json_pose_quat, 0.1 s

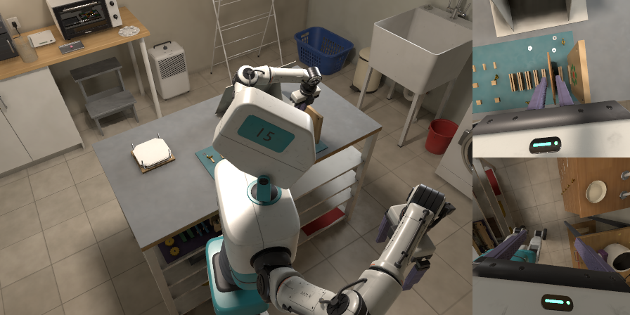R 359 -254 1239, 0 0 -100, 0 -100 0, 128. L 385 623 1038, -10 26 -96, 94 34 0, 24. Base. Camera -102 -650 2132, 10 69 -72, 98 -18 -4
{"right": {"position": [0.359, -0.254, 1.239], "rotation": [0.000, -1.000, 0.001, 0.000], "gripper": 0.128}, "left": {"position": [0.385, 0.623, 1.038], "rotation": [0.114, -0.570, -0.810, -0.078], "gripper": 0.024}, "base": [0.000, 0.000, 0.000]}

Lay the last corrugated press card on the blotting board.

{"right": {"position": [0.359, -0.254, 1.238]}, "left": {"position": [0.383, 0.627, 1.024], "rotation": [0.112, -0.569, -0.810, -0.083]}}
